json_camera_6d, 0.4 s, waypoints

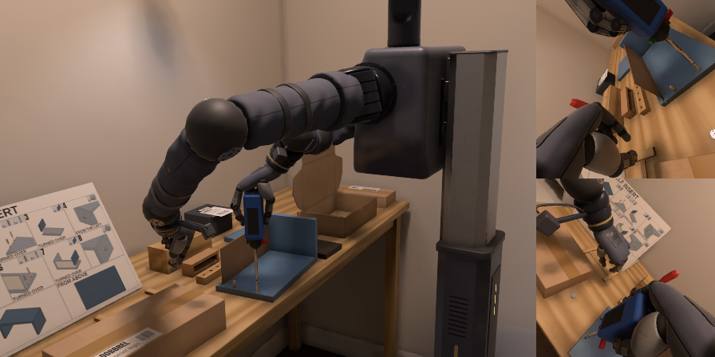R -33 96 1217, 4 98 22, -97 -2 24, 35, tips 12 21 124, 24 70 125, 7 72 125, -10 43 56, -22 42 51. L -211 196 1208, -23 88 43, -30 35 -89, 6, tips 14 -32 125, 15 -62 126, 7 -43 74, -10 -40 66, -22 -39 59. Base. Camera 569, -4 -97 -23
{"right": {"position": [-0.033, 0.096, 1.217], "rotation": [-0.234, 0.220, -0.947, -0.972, -0.017, 0.236], "gripper": 0.035, "thumb": [0.012, 0.021, 0.124], "index": [0.024, 0.070, 0.125], "middle": [0.007, 0.072, 0.125], "ring": [-0.010, 0.043, 0.056], "little": [-0.022, 0.042, 0.051]}, "left": {"position": [-0.211, 0.196, 1.208], "rotation": [0.926, 0.329, -0.185, -0.302, 0.354, -0.885], "gripper": 0.006, "thumb": [0.014, -0.032, 0.125], "index": [0.015, -0.062, 0.126], "middle": [0.007, -0.043, 0.074], "ring": [-0.010, -0.040, 0.066], "little": [-0.022, -0.039, 0.059]}, "base": [0.000, 0.000, 0.000]}

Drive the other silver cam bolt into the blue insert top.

{"right": {"position": [-0.032, 0.105, 1.220], "rotation": [-0.238, 0.227, -0.944, -0.970, -0.012, 0.242], "gripper": 0.021, "thumb": [0.019, 0.062, 0.107], "index": [0.021, 0.050, 0.119], "middle": [0.006, 0.050, 0.116], "ring": [-0.010, 0.043, 0.056], "little": [-0.022, 0.042, 0.051]}, "left": {"position": [-0.211, 0.196, 1.209], "rotation": [0.926, 0.329, -0.185, -0.302, 0.353, -0.885], "gripper": 0.005, "thumb": [0.014, -0.032, 0.124], "index": [0.015, -0.062, 0.126], "middle": [0.006, -0.043, 0.074], "ring": [-0.010, -0.040, 0.066], "little": [-0.021, -0.038, 0.058]}, "base": [0.000, 0.000, 0.000]}
